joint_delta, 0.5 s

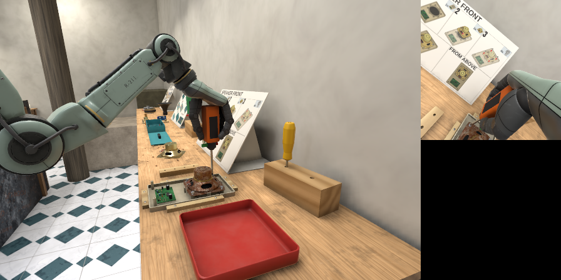R joints -40 15 111 -12 -90 16, 525 346 156, 2 1 -100, 94 34 2, 36, tips 20 27 148, 27 81 150, 4 82 150, -16 75 145. Torso joints 677. Base. Camera 514 -307 310, 1 97 -26, 100 -2 -4

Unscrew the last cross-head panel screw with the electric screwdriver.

R547521519562471430485t503538487i500477492m501486495r500500500 B500500500
